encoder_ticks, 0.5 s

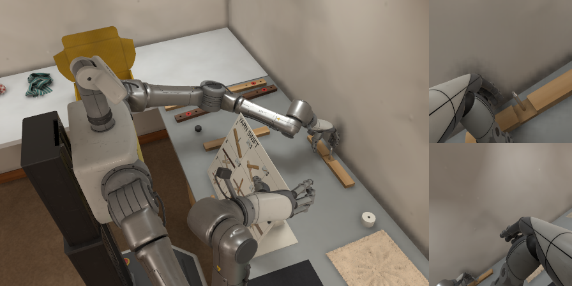R joints 12 62 55 130 -95 91 -93, 423 -370 456, 53 73 -43, 81 -59 0, 104, tips 9 -10 133, 25 112 135, 7 113 135, -11 113 131. L joints 68 21 -68 58 41 -53 62, 854 40 38, 4 -10 -99, -100 2 -5, 64, tips 12 -11 134, 25 -91 135, 7 -91 135, -12 -92 131. Torso joints 690. Base. Camera 122 -864 1125, 20 70 -69, 94 -33 -6
2183,2756,2675,3524,965,3085,990,104,9,-10,133,25,112,135,7,113,135,-11,113,131,2822,2287,1271,2709,2512,1450,2754,64,12,-11,134,25,-91,135,7,-91,135,-12,-92,131,690,0,0,2048

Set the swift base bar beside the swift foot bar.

2183,2757,2675,3524,964,3085,990,104,9,-10,133,25,112,135,7,113,135,-11,113,131,2821,2289,1271,2707,2512,1452,2753,65,12,-11,134,25,-91,135,7,-92,135,-12,-92,131,690,0,0,2048
